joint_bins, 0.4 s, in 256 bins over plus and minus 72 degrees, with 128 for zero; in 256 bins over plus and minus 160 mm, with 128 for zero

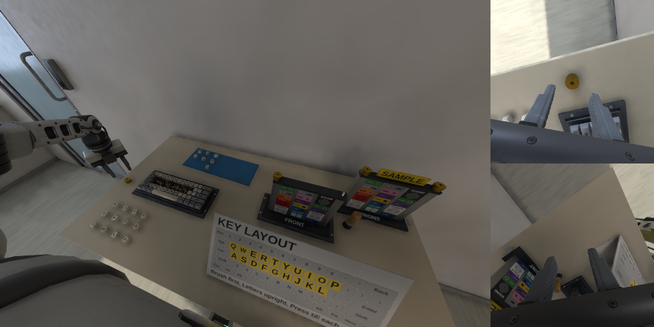R joints 109 94 -100 127 -86 98 -36, 300 -379 260, 0 0 -100, -94 35 0, 44. L joints 69 72 -98 46 -75 66 33, 373 644 68, 0 0 -100, 88 -47 0, 47. Torso joints 478. Base. Head 19 45. Camera 116 26 554, 67 23 -71, 33 -94 0

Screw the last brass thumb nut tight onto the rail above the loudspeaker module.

128 128 128 128 128 128 128 102 114 117 130 112 138 119 119 109 128 128 128 128 128 128
